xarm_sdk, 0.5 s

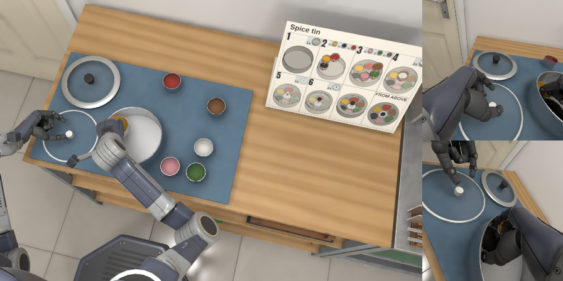R 472 54 60, 0 0 -100, 84 54 0, 39, tips 15 9 125, 15 83 126, 6 44 69, -10 41 61, -22 40 54. L 474 206 83, 23 -65 -72, -94 -34 0, 22, tips 15 -21 125, 15 -73 126, 6 -43 75, -9 -40 66, -22 -39 60. Base. Camera 164 -326 1212, 31 7 -95, 23 -97 0
right.set_servo_cartesian([472.3, 53.6, 60.2, 179.9, -0.1, 122.9])
right.set_gripper_position(347)
right.move_thumb(15.2, 9.3, 124.6)
right.move_index(14.9, 83.0, 125.7)
right.move_middle(6.3, 44.1, 68.9)
right.move_ring(-9.9, 41.5, 60.7)
right.move_little(-22.0, 40.3, 54.5)
left.set_servo_cartesian([473.9, 206.4, 82.9, 179.8, -44.0, -70.0])
left.set_gripper_position(194)
left.move_thumb(15.0, -21.1, 124.9)
left.move_index(15.2, -72.6, 125.7)
left.move_middle(6.3, -43.3, 74.5)
left.move_ring(-9.5, -39.9, 65.5)
left.move_little(-21.5, -39.1, 60.1)
base.move(0.0, 0.0, 0.0)

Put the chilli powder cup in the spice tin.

right.set_servo_cartesian([499.5, 41.0, 115.2, 179.4, 4.2, 125.7])
right.set_gripper_position(394)
right.move_thumb(15.2, 6.3, 124.6)
right.move_index(14.9, 88.5, 125.7)
right.move_middle(6.3, 44.0, 72.8)
right.move_ring(-9.9, 40.2, 65.3)
right.move_little(-21.0, 39.1, 58.0)
left.set_servo_cartesian([473.9, 206.5, 82.9, 179.8, -44.0, -70.0])
left.set_gripper_position(187)
left.move_thumb(15.2, -21.1, 124.9)
left.move_index(15.0, -71.8, 124.9)
left.move_middle(6.1, -43.4, 74.5)
left.move_ring(-9.6, -40.7, 66.0)
left.move_little(-20.8, -39.4, 59.7)
